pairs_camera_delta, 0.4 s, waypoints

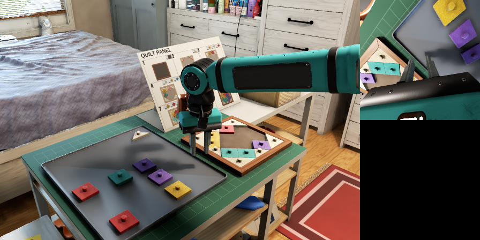R 58 87 908, 2 89 46, -97 12 -21, 30. Camera 1411, -1 -89 -45

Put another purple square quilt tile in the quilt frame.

position x=-115 y=+41 z=-43 rotation rx=-0.3 ry=-0.1 rz=+0.4
